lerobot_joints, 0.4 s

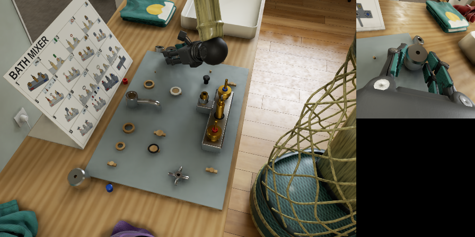R joints 98 41 32 120 -138 -95 163, 593 -416 50, 33 -76 -57, -92 -40 0, 48. Torso joints 816. Camera 845 462 797, -18 -60 -78, -96 29 0
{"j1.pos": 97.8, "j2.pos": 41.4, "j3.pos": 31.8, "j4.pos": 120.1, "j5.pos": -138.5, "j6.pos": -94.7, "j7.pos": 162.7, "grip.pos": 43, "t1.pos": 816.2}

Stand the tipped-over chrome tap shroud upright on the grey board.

{"j1.pos": 97.8, "j2.pos": 41.4, "j3.pos": 31.7, "j4.pos": 120.1, "j5.pos": -138.5, "j6.pos": -94.6, "j7.pos": 162.8, "grip.pos": 35, "t1.pos": 816.1}
